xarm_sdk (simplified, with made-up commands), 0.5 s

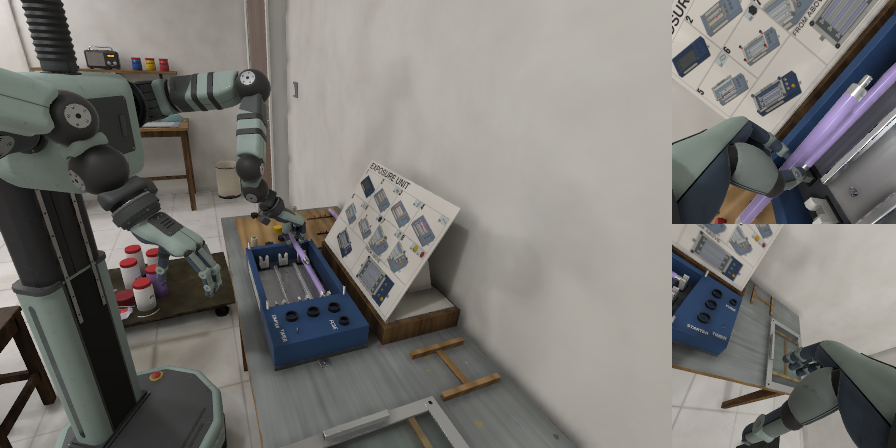R 442 -251 1058, 0 0 -100, 100 1 0, 81, tips 13 -8 104, 18 87 105, 3 87 105, -11 87 102. L 490 200 899, 4 3 -100, -85 -52 -5, 5, tips 14 -26 104, 14 -49 105, 6 -38 53, -9 -36 47. Base. Camera 741 -670 1376, -14 90 -42, 98 17 4
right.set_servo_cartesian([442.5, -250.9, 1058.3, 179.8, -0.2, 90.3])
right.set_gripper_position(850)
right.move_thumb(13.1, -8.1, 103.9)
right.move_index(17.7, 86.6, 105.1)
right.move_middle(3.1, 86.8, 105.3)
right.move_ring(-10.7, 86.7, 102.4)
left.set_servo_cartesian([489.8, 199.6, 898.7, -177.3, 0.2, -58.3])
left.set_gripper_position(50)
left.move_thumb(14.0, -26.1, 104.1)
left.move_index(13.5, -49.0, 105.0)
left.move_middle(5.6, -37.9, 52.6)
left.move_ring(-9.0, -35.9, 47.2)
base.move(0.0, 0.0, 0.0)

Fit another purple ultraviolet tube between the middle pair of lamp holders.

right.set_servo_cartesian([442.6, -251.1, 1058.2, 179.8, -0.2, 90.3])
right.move_thumb(13.0, -8.2, 103.9)
right.move_index(17.7, 86.7, 105.4)
right.move_middle(3.1, 87.8, 105.3)
right.move_ring(-10.7, 86.6, 102.3)
left.set_servo_cartesian([505.6, 118.4, 874.2, -179.4, -0.5, -58.2])
left.set_gripper_position(0)
left.move_thumb(15.6, -39.1, 100.1)
left.move_index(15.1, -37.2, 100.7)
left.move_middle(5.6, -37.3, 52.8)
left.move_ring(-8.6, -35.5, 47.1)
base.move(-0.1, 0.1, 0.0)
